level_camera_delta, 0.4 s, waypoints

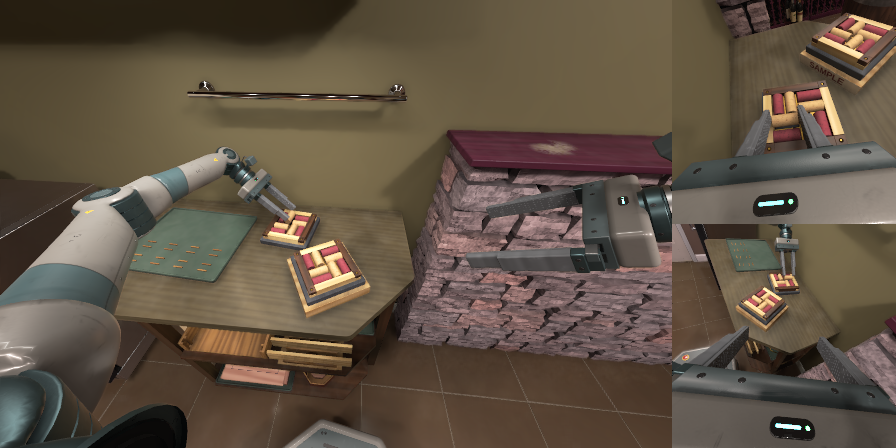R 263 269 283, -58 65 50, 60 -8 80, 128. L -171 497 634, 72 67 -18, -24 0 -97, 50. Base. Camera 1367, 0 66 75, 100 0 0

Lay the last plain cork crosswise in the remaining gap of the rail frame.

R500500500 L499509500500500500490 B500500500
